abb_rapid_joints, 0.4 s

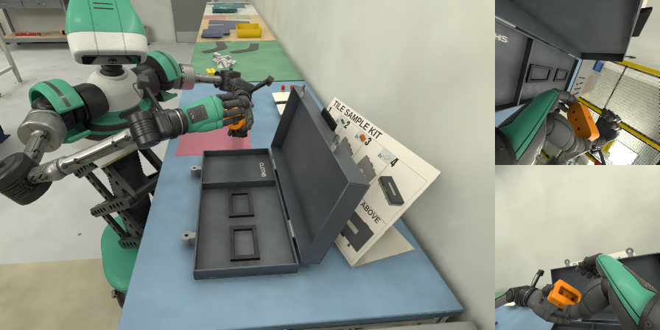R joints 92 48 -60 92 135 -39 5, 574 -28 312, -19 89 -42, 80 38 46, 70, tips 15 4 125, 21 89 126, 4 89 125, -13 89 122, -27 90 109. L joints 76 59 -55 114 107 -25 129, 564 41 266, 18 -88 43, -56 26 78, 77, tips 14 -5 125, 21 -96 126, 4 -97 125, -12 -92 122, -28 -94 107. Torso joints 174. Base. Camera 1009 -572 627, -45 68 -58, 83 55 0
T_ROB_R: MoveAbsJ [91.9,47.8,-59.5,91.7,135.4,-39.1,4.8], vmax, fine, tool0;
T_ROB_R: g_MoveTo 70.1;
T_ROB_R: Set_thumb [14.6,4.1,124.6];
T_ROB_R: Set_index [21.3,88.9,125.8];
T_ROB_R: Set_middle [3.7,89.4,125.4];
T_ROB_R: Set_ring [-12.8,89.5,122.0];
T_ROB_R: Set_little [-27.0,90.1,108.9];
T_ROB_L: MoveAbsJ [75.6,59.2,-55.1,114.5,107.3,-25.5,128.7], vmax, fine, tool0;
T_ROB_L: g_MoveTo 76.7;
T_ROB_L: Set_thumb [14.2,-5.2,125.2];
T_ROB_L: Set_index [21.5,-96.4,125.7];
T_ROB_L: Set_middle [4.1,-97.4,124.7];
T_ROB_L: Set_ring [-12.4,-92.2,121.6];
T_ROB_L: Set_little [-27.8,-93.7,107.5];
Set_torso [174.2];
Set_base [0.0,0.0,0.0];

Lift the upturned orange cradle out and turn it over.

T_ROB_R: MoveAbsJ [94.9,41.8,-61.8,85.7,133.6,-46.9,4.6], vmax, fine, tool0;
T_ROB_R: g_MoveTo 64.0;
T_ROB_R: Set_thumb [15.3,10.6,124.6];
T_ROB_R: Set_index [20.8,86.2,125.8];
T_ROB_R: Set_middle [3.7,87.0,125.4];
T_ROB_R: Set_ring [-12.8,88.5,122.0];
T_ROB_R: Set_little [-27.3,91.0,108.8];
T_ROB_L: MoveAbsJ [75.7,59.2,-55.1,114.6,107.1,-25.4,128.8], vmax, fine, tool0;
T_ROB_L: g_MoveTo 62.2;
T_ROB_L: Set_thumb [16.1,-37.1,121.8];
T_ROB_L: Set_index [20.8,-77.7,127.2];
T_ROB_L: Set_middle [4.2,-84.6,124.7];
T_ROB_L: Set_ring [-12.4,-92.6,121.7];
T_ROB_L: Set_little [-27.8,-94.6,107.3];
Set_base [0.1,0.0,0.0];
